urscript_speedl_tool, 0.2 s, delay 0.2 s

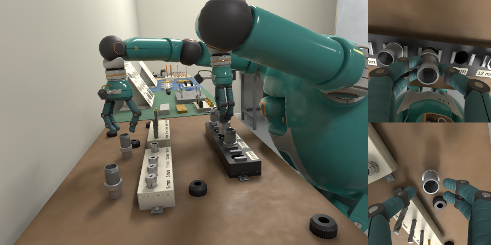R -204 214 754, -1 100 0, -95 -1 30, 41, tips 0 -30 145, 12 28 146, -12 29 146. L 106 198 767, 0 100 -1, -14 1 99, 22, tips 0 20 145, 12 -19 146, -12 -21 147. Base. Camera 1175, -2 27 96, 100 7 0

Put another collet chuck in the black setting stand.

speedl(in_tool([0.000, 0.001, 0.070, 0.00, 0.00, 0.00]), a=5) # right
rq_move(192) # right
set_thumb([0.000, 0.017, -0.005]) # right
set_index([0.000, -0.014, -0.002]) # right
set_middle([0.000, -0.015, -0.002]) # right
speedl(in_tool([0.002, 0.002, 0.063, 0.00, 0.00, 0.00]), a=5) # left
rq_move(239) # left
set_thumb([0.000, 0.000, 0.000]) # left
set_index([0.000, 0.000, 0.000]) # left
set_middle([0.000, 0.000, 0.000]) # left
set_base([0.000, 0.000, 0.00])
